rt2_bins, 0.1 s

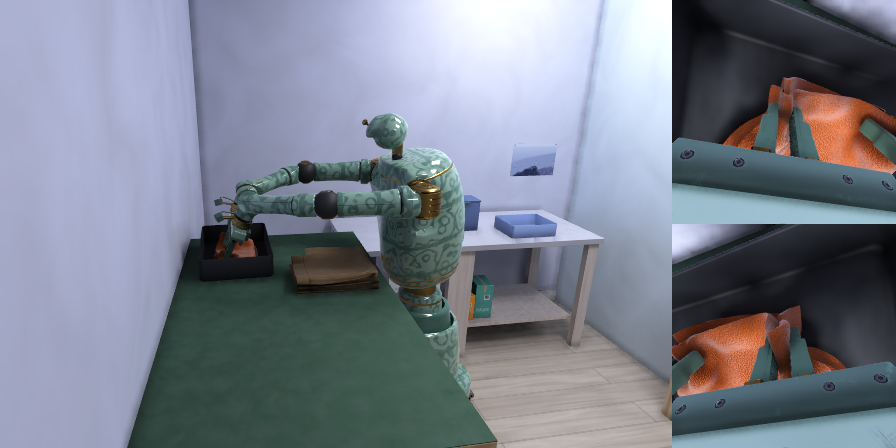R 751 -136 49, 41 15 -90, 2 -99 -16, 14. L 745 -1 54, 42 -14 -90, 1 -99 16, 14. Base. Camera 696 1636 677, -20 -93 -30, -98 20 1

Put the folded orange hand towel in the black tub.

0 129 128 125 128 128 128 232 129 128 126 128 127 128 231 128 128 128
